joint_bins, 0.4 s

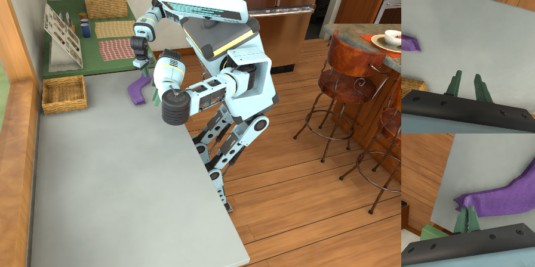R joints 125 73 -119 129 -98 83 -73, 338 -358 842, -15 -12 -98, 75 63 -19, 4. L joints 115 28 -86 135 73 -98 104, 378 78 959, 34 -1 -94, 2 100 0, 30. Torso joints 410. Base. Camera 596 1180 1741, -28 -70 -65, -94 33 5

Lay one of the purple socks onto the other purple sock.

128 119 129 123 133 135 131 5 128 128 128 128 128 128 128 69 128 128 128 128
